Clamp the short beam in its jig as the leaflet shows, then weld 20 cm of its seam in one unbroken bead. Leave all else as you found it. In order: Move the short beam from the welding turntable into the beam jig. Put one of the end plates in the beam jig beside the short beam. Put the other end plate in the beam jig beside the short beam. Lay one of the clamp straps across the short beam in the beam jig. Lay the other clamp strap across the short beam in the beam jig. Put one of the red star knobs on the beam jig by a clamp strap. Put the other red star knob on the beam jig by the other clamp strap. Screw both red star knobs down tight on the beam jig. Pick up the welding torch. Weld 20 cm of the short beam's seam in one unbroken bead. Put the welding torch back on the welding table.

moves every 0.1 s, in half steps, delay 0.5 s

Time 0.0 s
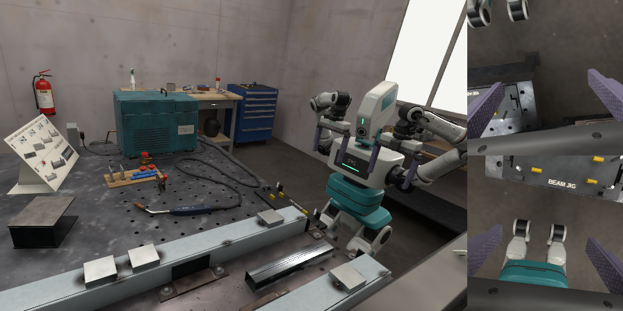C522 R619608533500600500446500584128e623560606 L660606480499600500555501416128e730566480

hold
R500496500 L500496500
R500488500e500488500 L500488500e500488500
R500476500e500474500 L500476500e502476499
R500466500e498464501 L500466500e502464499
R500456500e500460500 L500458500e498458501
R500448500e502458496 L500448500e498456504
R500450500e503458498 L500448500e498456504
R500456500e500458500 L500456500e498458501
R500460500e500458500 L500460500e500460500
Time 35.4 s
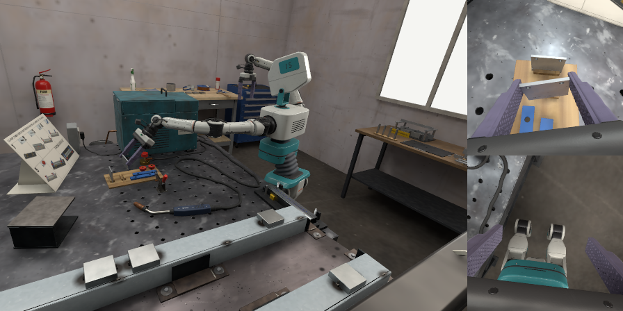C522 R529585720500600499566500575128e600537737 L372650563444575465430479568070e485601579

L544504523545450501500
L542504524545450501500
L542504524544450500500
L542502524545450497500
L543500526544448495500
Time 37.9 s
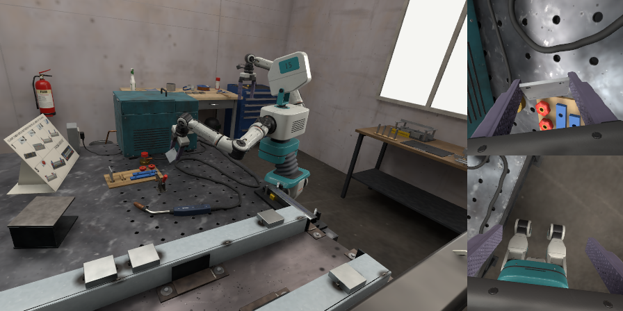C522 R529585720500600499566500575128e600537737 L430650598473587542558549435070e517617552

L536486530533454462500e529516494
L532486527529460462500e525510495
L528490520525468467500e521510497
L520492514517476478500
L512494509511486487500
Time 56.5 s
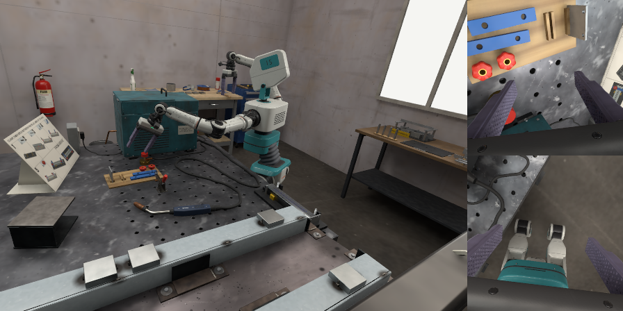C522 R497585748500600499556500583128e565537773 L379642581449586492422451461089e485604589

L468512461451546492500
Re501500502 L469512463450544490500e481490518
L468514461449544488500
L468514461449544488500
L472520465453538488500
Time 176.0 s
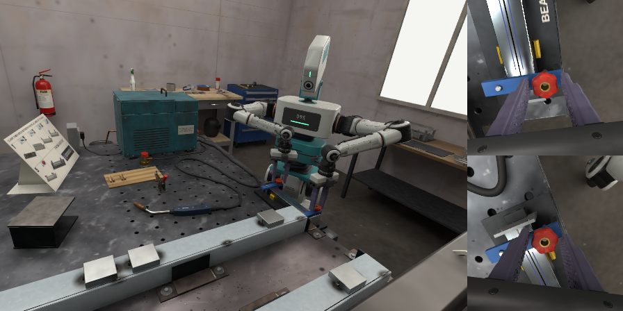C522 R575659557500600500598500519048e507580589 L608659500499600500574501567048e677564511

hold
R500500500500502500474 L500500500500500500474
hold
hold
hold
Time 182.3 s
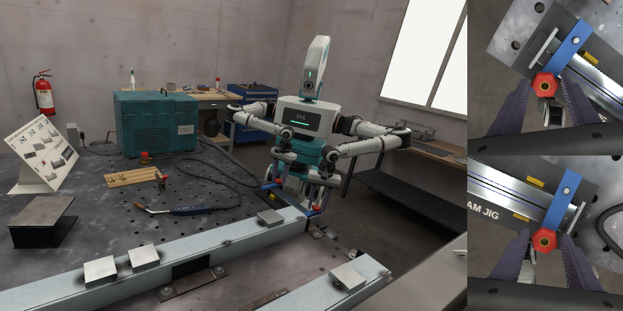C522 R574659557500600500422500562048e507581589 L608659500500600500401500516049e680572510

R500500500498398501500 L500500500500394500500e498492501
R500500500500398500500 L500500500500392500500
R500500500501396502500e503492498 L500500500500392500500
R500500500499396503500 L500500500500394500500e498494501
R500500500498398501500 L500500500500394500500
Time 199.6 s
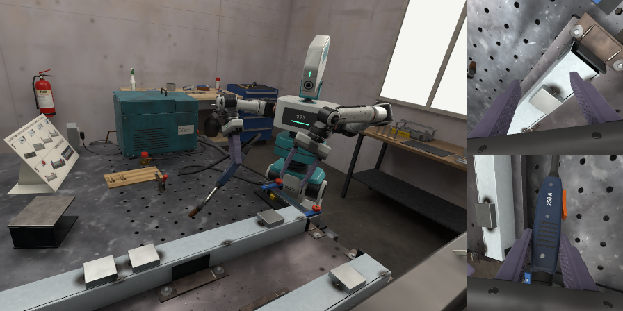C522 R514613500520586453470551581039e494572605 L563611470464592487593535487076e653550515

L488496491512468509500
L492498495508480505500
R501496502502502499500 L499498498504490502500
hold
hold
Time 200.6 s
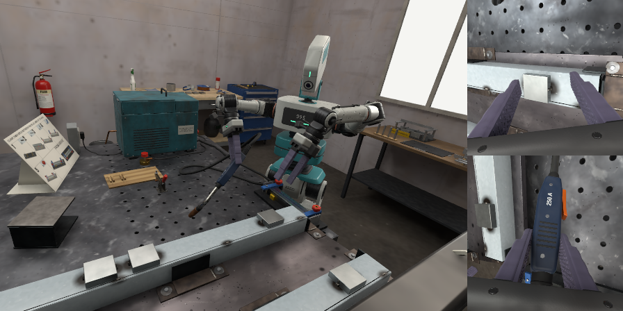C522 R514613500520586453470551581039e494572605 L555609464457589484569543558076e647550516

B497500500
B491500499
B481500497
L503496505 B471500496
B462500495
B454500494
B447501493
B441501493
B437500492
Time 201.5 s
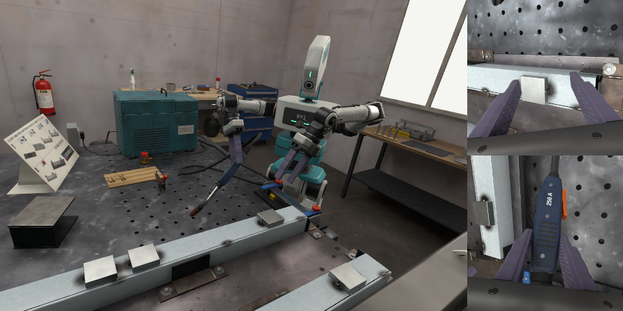C522 R516614505520586453471551581039e498572613 L557609469457589485570543557076e650550523

B435500492
B433500492
B433501492
B435501491
B438501492
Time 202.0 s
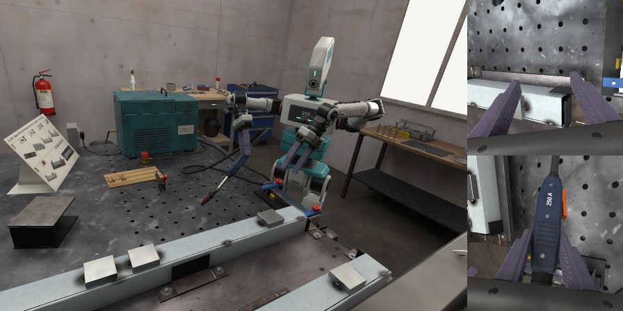C522 R528614532518586452472551582039e513572641 L568609495457589486571543555076e663550547

B442500493
B448500493
B455500494
B463500495
B472500497
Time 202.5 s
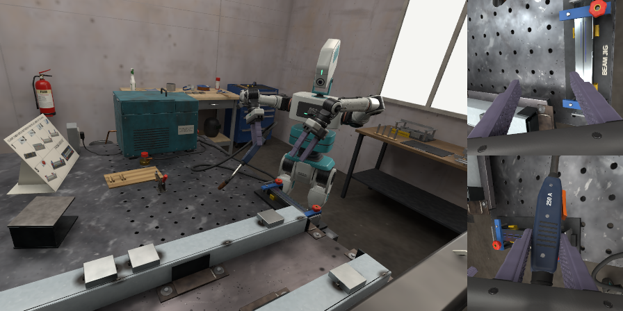C522 R544613566517586452475551582039e533572675 L583609528456589487573544553076e680550577

B482500498
B491500499
hold
hold
hold
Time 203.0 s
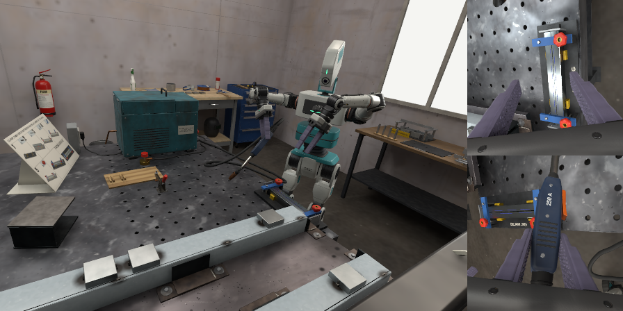C522 R555613588516586451477551583039e544572694 L594608549456589488574544551076e689550593

hold
hold
R510490501497500495500
R521482499494498490500
R538470501488494479500
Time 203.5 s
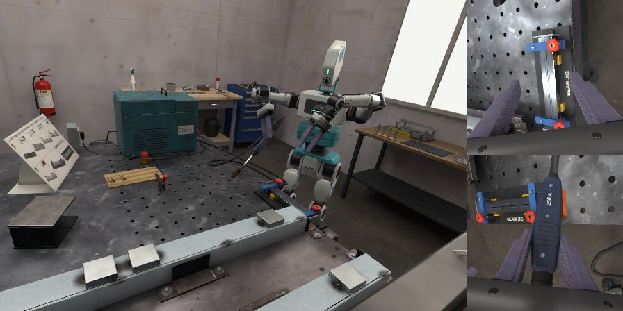C522 R558614593516586451478551583039e547572699 L596609553456589488574543551076e692550597

R554462501480492470500
R567458503471490463500
R574460503468488458500
R573468506468488458500
R567478507468490458500e491570540
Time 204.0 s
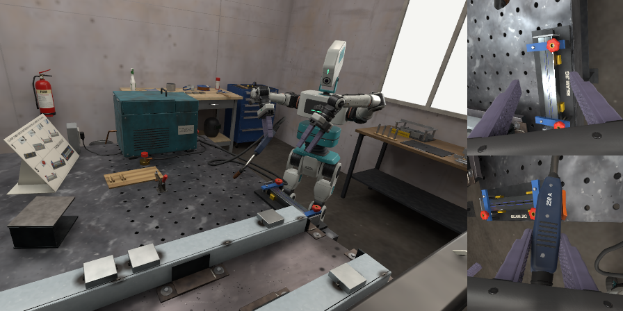C522 R561611592521583448479556580039e546574701 L596609553456589488574543551076e692550597

R557490510469492463500e496572537
R546498510473494470500e503572533
R530502508481496476500e507554519
R519502505491498484500e506534510
R509500504495500491500e503518505
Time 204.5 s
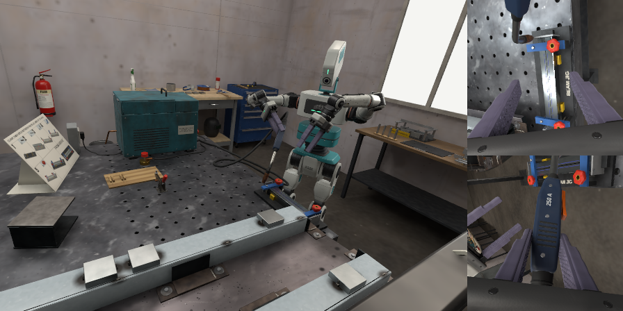C522 R579603592552551432495582558039e541591712 L596609553456589488574543551076e692550597

Re500506504
hold
hold
R500496500502506499500
R497496499503512501500
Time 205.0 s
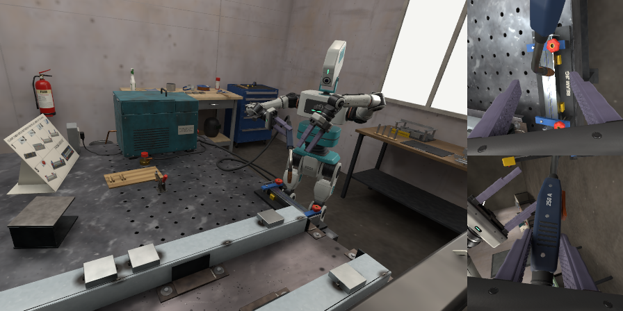C522 R588603594564526427511591541039e542603717 L596609553456589488574543551076e692550597

R496492500502518503500
R496492500503522505500
R497490502502520503500
R499492503501512502500
hold
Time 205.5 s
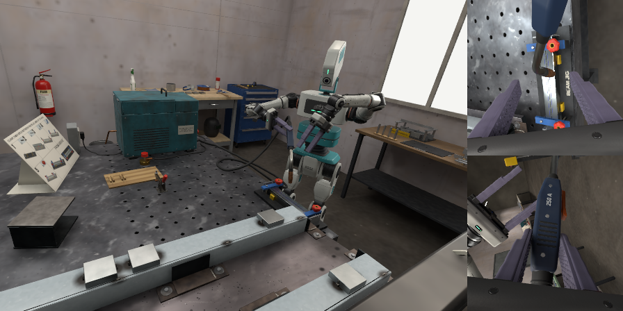C522 R588603594561526425512590541039e541601718 L596609553456589488574543551076e692550597

hold
R500496500500502496500
hold
R501496502499502498500
hold
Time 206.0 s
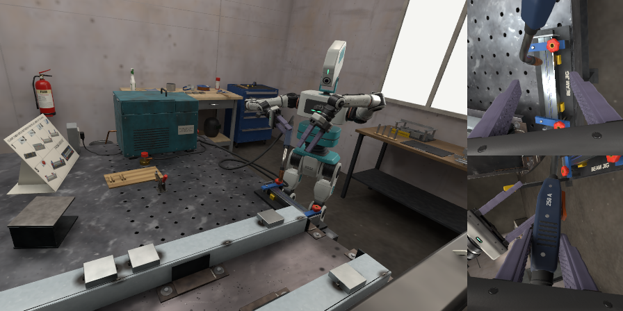C522 R587602594548531418512590541039e539594722 L596609553456589488574543551076e692550597

hold
hold
hold
hold
hold
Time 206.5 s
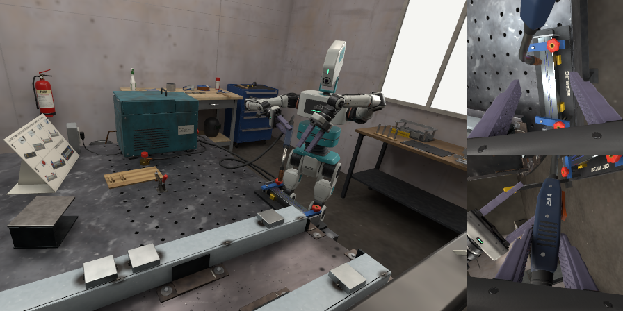C522 R587602594547531418513590541039e539594722 L596609553456589488574543551076e692550597

R500500504 L499504510501502509495
R501506506502502499500 L497512523501504521500
R502516508501502502500 L495520538498506536500
R502520511501500502500 L490524554499510549500
R500522512 L489526567501514557500
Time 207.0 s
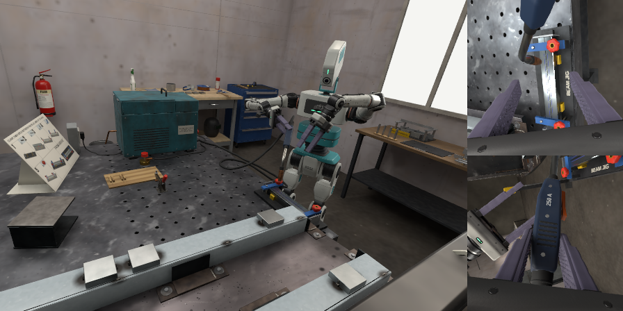C522 R587602594547531418512590541039e539594722 L596609553456589488574543551076e692550597

R498520508 L490522569501514560500
R497518506499502498500 L490518566501514560500
R499514505e500502507 L491512563500514556500
R499510503e499498503 L496508549499510545500
R499504503498500497500 L498504536499506533500
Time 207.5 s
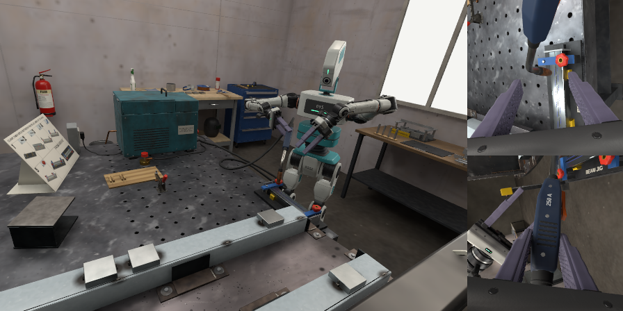C522 R587607596546534418510590543039e539595724 L594614563431572491561565546071e714556591

R498500501 L497502530500506528500
R498502501 L496502528501506525500
L487504522499506522500
R501500502 L476502519500504519500
L468504512
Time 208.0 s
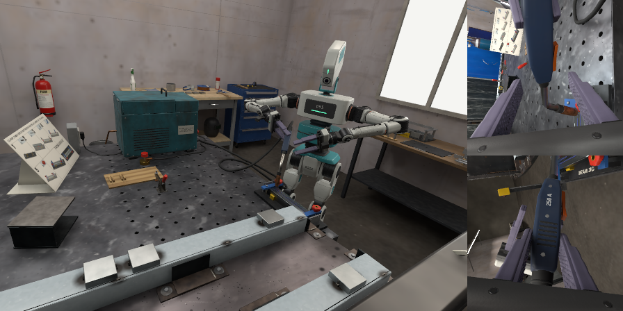C522 R587612597546534418510590543039e539597726 L592618579405531500528587541071e730584589

L464504505
L461502505
L464504502
L475502501
L485502502
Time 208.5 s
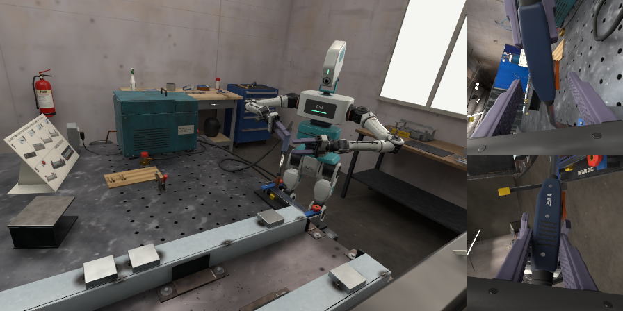C522 R587613597546533418510590542039e539597726 L589618584401512504513591540071e730606592

L493500500
hold
hold
hold
hold
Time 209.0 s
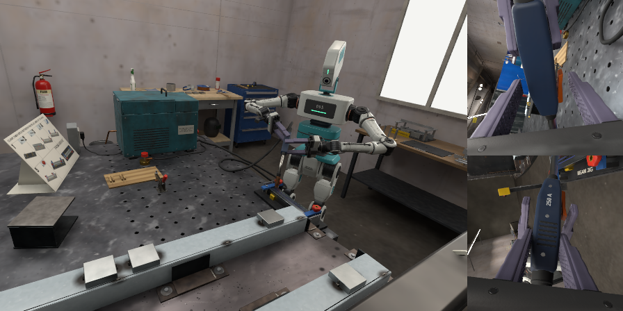C522 R587613597546533418510590542039e539597726 L579619585401511504512591540071e721608591

hold
L500500500
R500494500
L500500500
hold
hold
L500500500500500500471
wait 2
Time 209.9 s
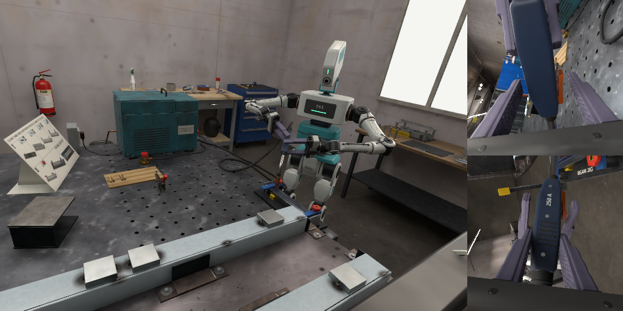C522 R587613597546533418510590542039e539597726 L578620585401511504512591540071e720608591

hold
hold
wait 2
L501500502
hold
hold
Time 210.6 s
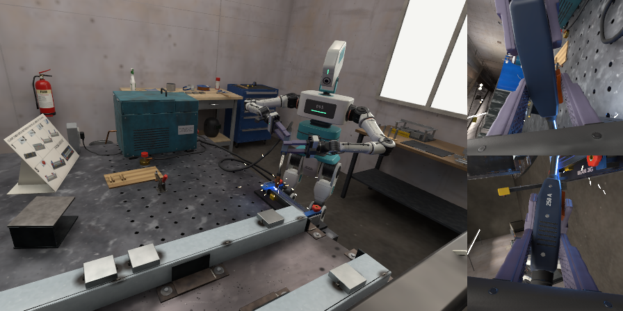C522 R587613597546534418510590543039e539597726 L578620585401511504512591541047e720608591

R502494499 L502500499
R502494496
R502494496 L502500496
R502494496
R502494496 L502500496
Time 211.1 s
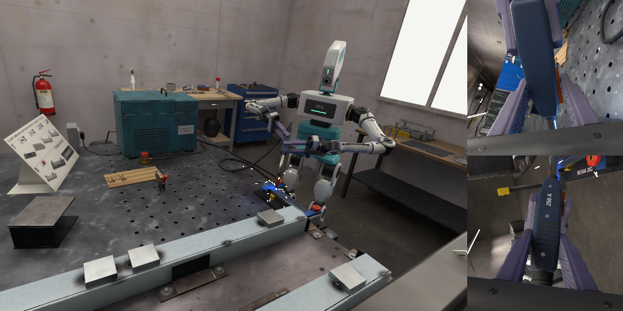C522 R587613597546534418510590543039e539597726 L578620585401511504512591541047e720608591

R502494496
R502494496 L502500496
R502494496
R502494496 L503500498
R502494496 L503500498
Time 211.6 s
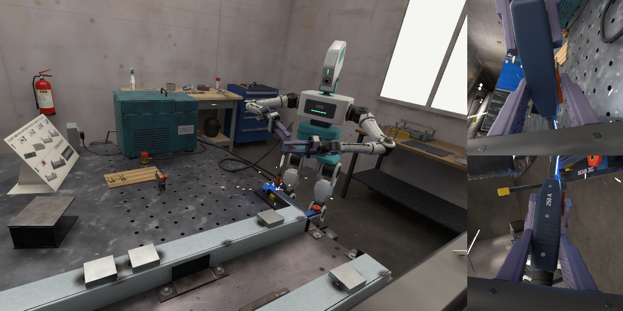C522 R587613596546534418510590543039e539597725 L579619584401511504512591541047e720609591

R502494496 L503500498
R502494496 L502500499
R502494496 L502500499
R502494496 L503500498
R502496496 L503500498
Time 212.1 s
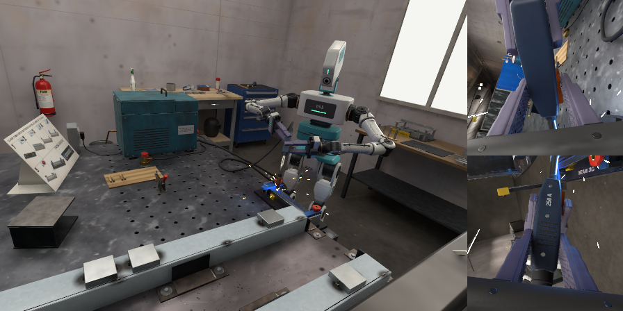C522 R588613595546534418510590543039e540597723 L579619583401511504512591541047e721609592

R502496496 L503500498
R502496496 L503500498
R502494496 L503500498
R502494496 L503500498
R502496496 L503500498
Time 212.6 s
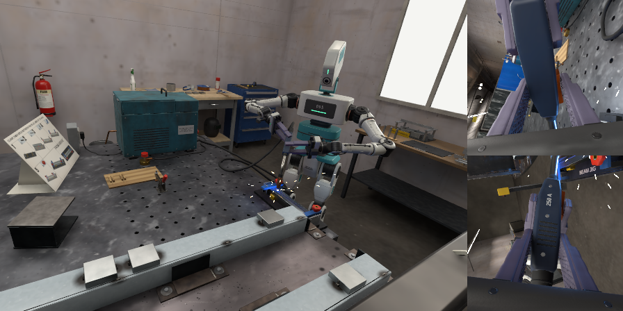C522 R588613594546534418510590543039e540597722 L580619581401511504512591541047e721610592

R502496496 L503500498
R502494496 L502500499
R502494496 L502500499
R502494496 L503500498
R502494496 L503500498
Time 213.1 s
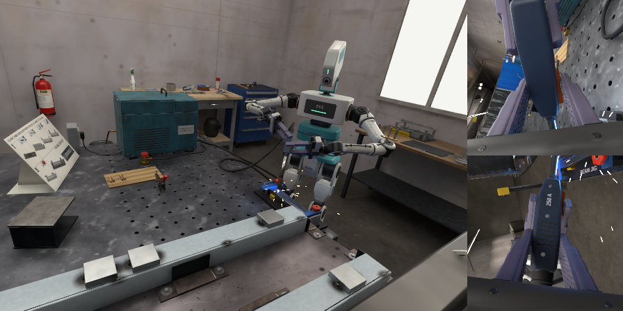C522 R589613593547534418510590543039e540597721 L581619580401511504512591541047e722611592

R502494496 L503500498
R502494496 L503500498
R502496496 L503500498
R502494496 L503500498
R502494496 L502500499
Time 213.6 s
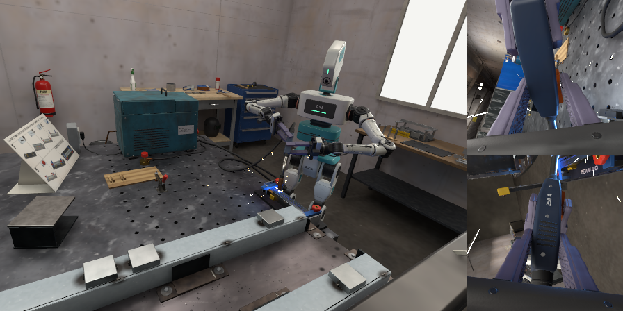C522 R589613592547534418510590543039e540597720 L581619579401511504512591541047e722611593

R502494496 L502500496
R502494496
R502494496 L503500498
R502494496 L503500498
R502494496 L503500498
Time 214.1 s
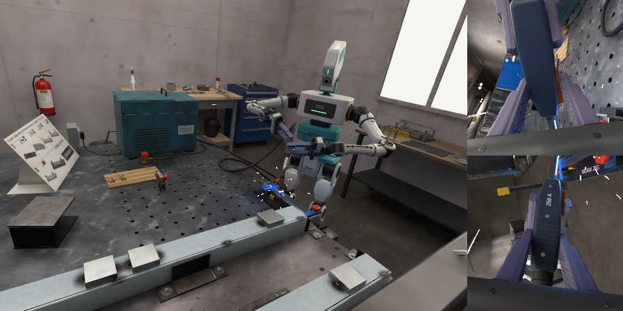C522 R590613591546534418510590543039e540597719 L582619578401511504512591541047e722612593

R502494496 L502500499
R502494496 L503500498
R502494496 L503500498
R502494496 L503500498
R502496496 L503500498
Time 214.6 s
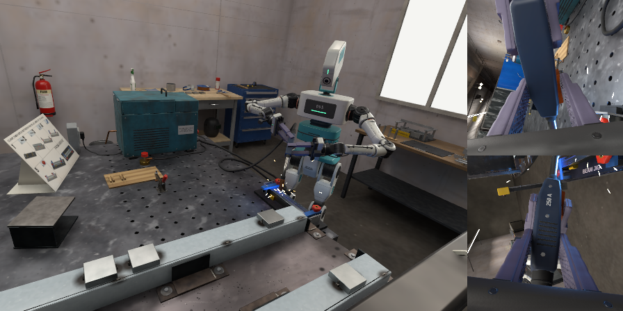C522 R591613589547534418510590543039e541597717 L582619577401511504512591541047e723612593

R502496496 L503502498
R502496496 L503502498
R502494496 L503500498
R502494496
R502494496 L502500499
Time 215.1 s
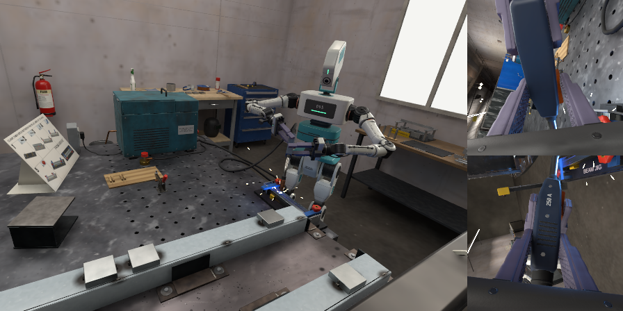C522 R591613588547534418510590543039e541597716 L583619576401511504512591541047e723613593

R502494496 L503500498
R502494496 L503500498
R502494496 L503500498e502498499
R502494496 L503500498e500498500
R502494496 L503500498
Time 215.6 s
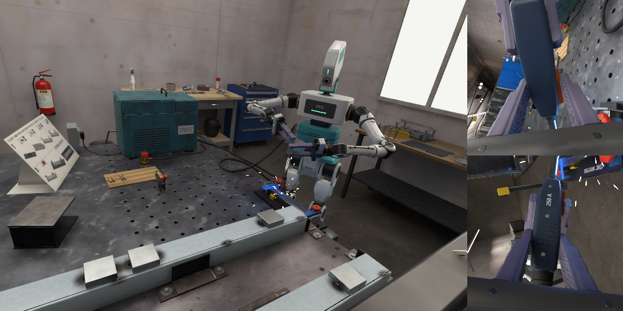C522 R592613587546534418510590543039e541597715 L584619575401511504512591541047e723613594

R502494496 L503500498
R502496496 L502502499
R502494496 L502500499
R502494496 L503500498
R504494495 L503500498
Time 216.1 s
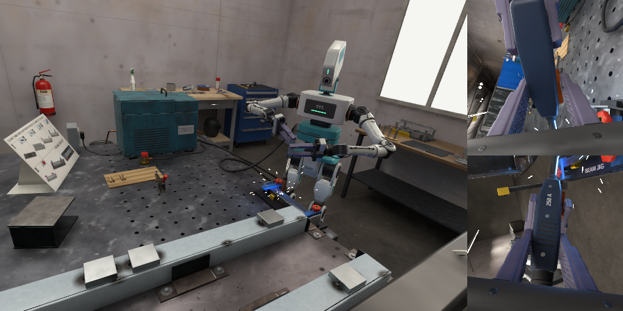C522 R593612586547534418510590543039e542596714 L584619574401511504512591541047e723613594

L503500498
R502494496 L503500498
R502494496 L503500498
R502494496 L503500498
R502496496 L503500498
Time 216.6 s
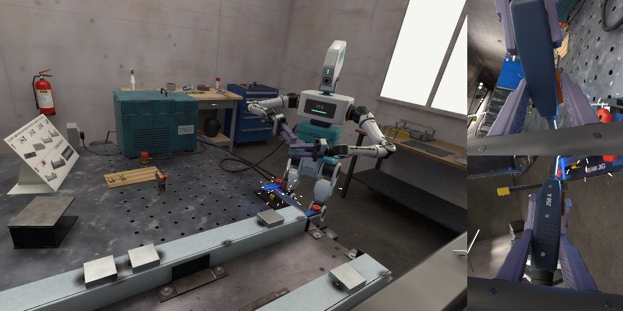C522 R593613585546534418510590543039e542596713 L585619573401511504512591541047e724613594

R502494496 L503500498
R502494496 L503500498
R502494496 L503500498
R502496496 L502500499
R502494496 L502500499
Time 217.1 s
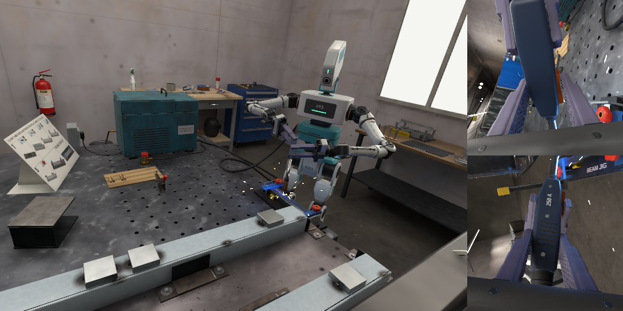C522 R594613584546534418510590543039e542596712 L586619572401511504512591541047e724613594

R502494496 L503500498
R504494495 L503500498
L502500496
R502494496
R502494496 L503500498
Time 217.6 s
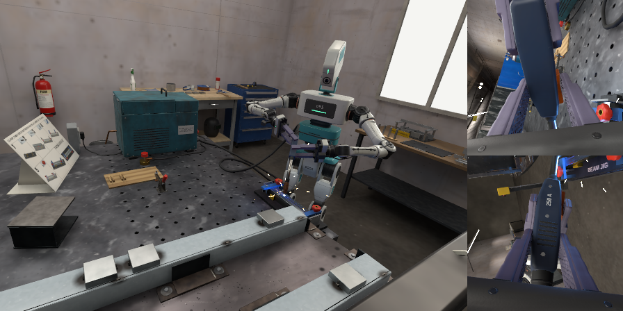C522 R594613583546534418510590543039e543596711 L586619571401511504512591541047e724614594

R503494498
hold
hold
R502494499 L500500500
R502494496 L502498499
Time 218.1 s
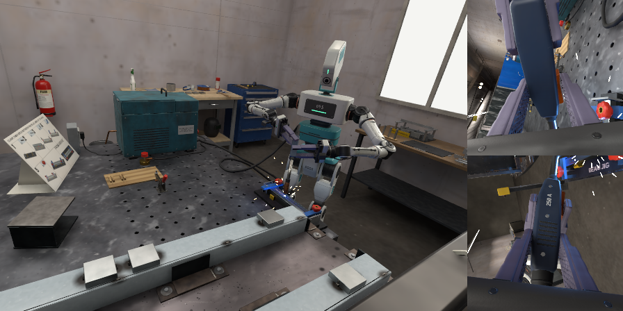C522 R595613582546534418510590543039e543596710 L587619570401511504512591541047e724614594

R502492496 L502498496
R502492496
R502494496 L502498496
R502494496
R502494496 L502500496
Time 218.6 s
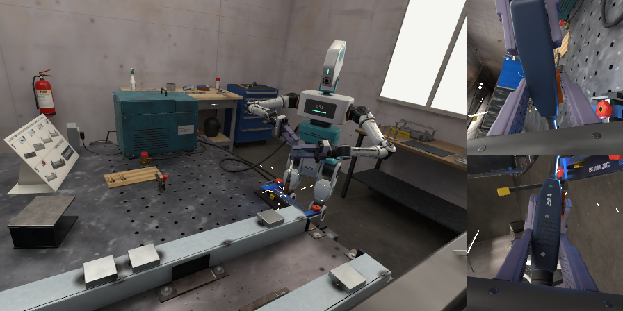C522 R595613582546534418510590543039e543596709 L587619569401511504512591541047e724614594

R504494495
R504494495 L503500498
L503500498
R502494496 L503500498
R502494496 L502500496
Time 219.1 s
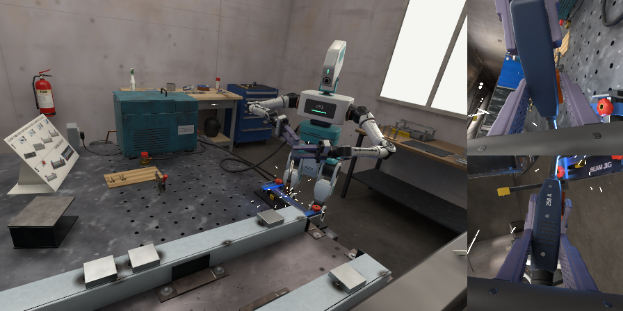C522 R596612580546534418510590543039e543596708 L588619568401511504512591541047e724614594

R502494496
R502494496 L503500498
R502494496 L503500498
R502494496 L503500498
R502494496 L503500498
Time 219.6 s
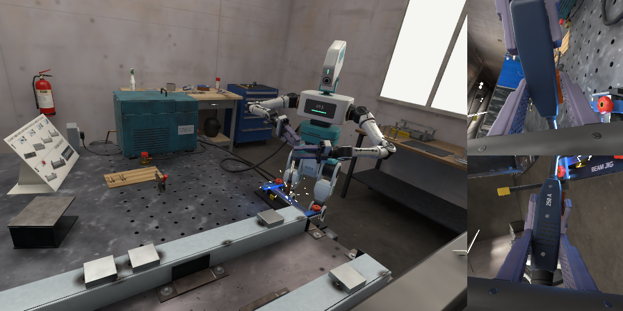C522 R597612579546534418510590543039e544596707 L588619567401511504512591541047e724614594

R502494496 L503500498
R502494496 L503500498
R502494496 L503500498
R502494496 L503500498
R502494496 L503500498
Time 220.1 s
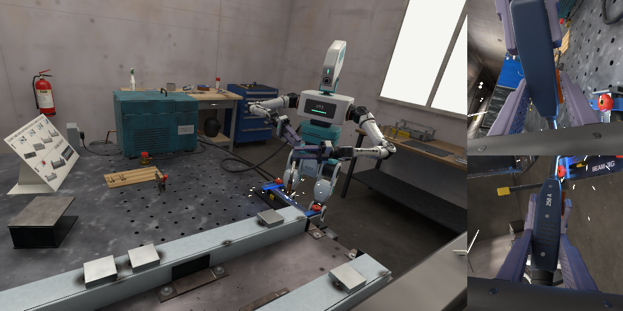C522 R597612578546534418510590543039e544596705 L589619566401511504512591541047e725614595

R502496496 L503500498
R502496496 L503500498
R502494496 L502500499
R502494496 L501500497
R502494496 L503500498
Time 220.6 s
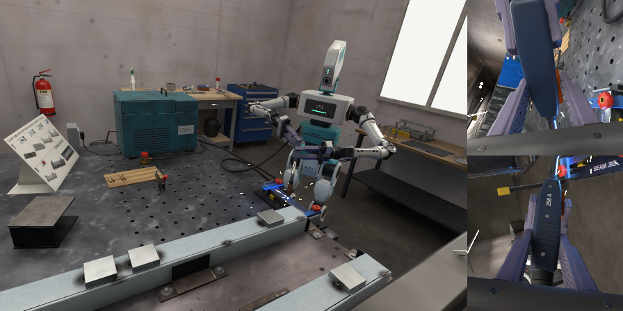C522 R598612577546534418510590543039e545596704 L590619565401511504512591541047e725615595

R504494495 L503500498
R504494495 L503500498
R502494496 L502500499
R502494496 L502500499
R502494496 L502500499
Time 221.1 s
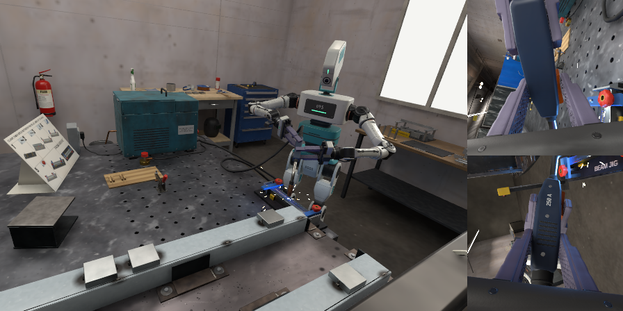C522 R598612576546534418510590543039e545596703 L590619564401511504512591541047e725615595

R504494495 L503500498
L503500498
R502494496 L502500499
R502494496 L502500499e501496497
R502494496e501496497 L503500498e501496497
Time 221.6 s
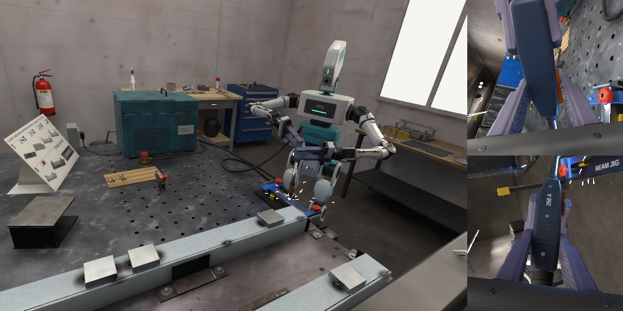C522 R599612575546534418510590543039e546596702 L591619563401511504512591541047e725615595

R504494495 L503498498e499498498
L503498498
R502494496 L502500499
R502494496 L503500498
R504494495 L503500498
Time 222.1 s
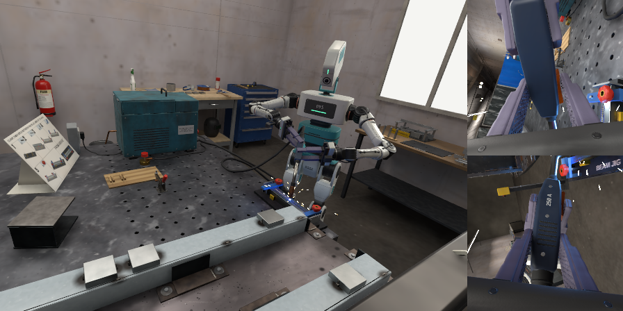C522 R600613574546534418510590543039e546596701 L591619562401511504512591541047e725615595

L503500498
R502494496 L502500499
R502494496 L501500497
R502494496 L502500499
R504494495 L503500498
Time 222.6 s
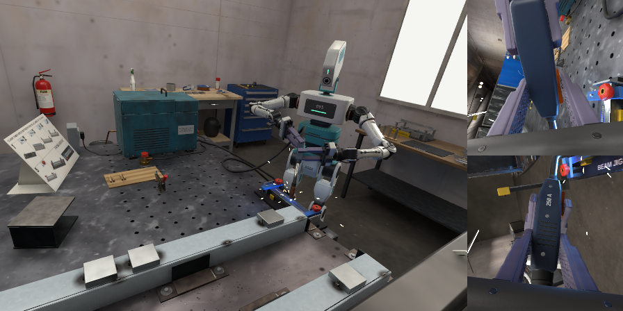C522 R600612573546534418510590543039e547595700 L592619561401511504512591541047e725615595

L503500498
R502494496 L503500498
R502494496 L502500496
R504496495
R504494495 L503500498
